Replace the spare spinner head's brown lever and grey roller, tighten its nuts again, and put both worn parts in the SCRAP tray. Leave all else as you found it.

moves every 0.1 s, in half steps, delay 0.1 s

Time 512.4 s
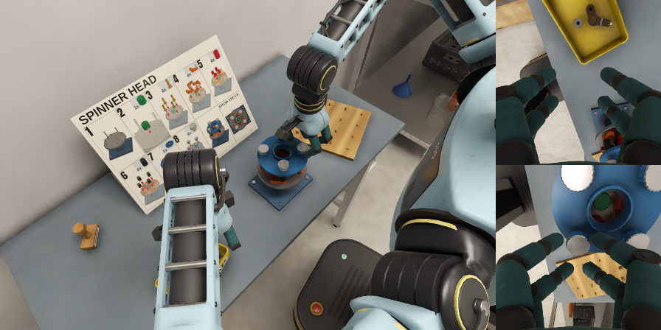C555 R525641364505600506416500555029t518477631i519522631m481516629r481484629e575558409 L476639307500600500450500587046t519531631i519469631m481468631r481531631e491581231

R490500502500334500500m500505502e498532525
R489500498500334500500r500497501e500532524
R489500496500334500500e500532522
R491500493500332502500e502532522
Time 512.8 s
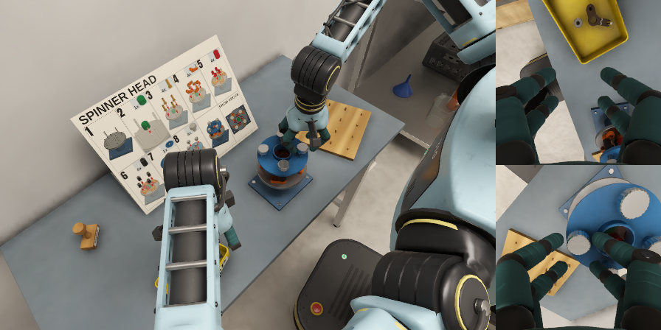C555 R523641364498600508405501469029t518477631i519522631m481521631r481479631e575563413 L476639307500600500450500587046t519531631i519469631m481468631r481531631e491581231

R492500491500332502500m500501500e504534524
R496500489500332502500e504534522
R498500488500334500500e502536522
R502498487500334500500e501536520
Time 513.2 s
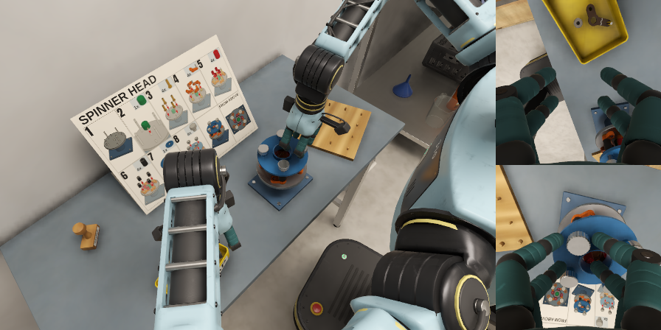C555 R522641363493600503465500406029t518477631i519522631m481522631r481478631e576568416 L476639307500600500450500587046t519531631i519469631m481468631r481531631e491581231

R504498487500334500500e501534518
R506498489500334502500e501534516
R510500488500334502500e498534513
R512500490500332502500e495534509
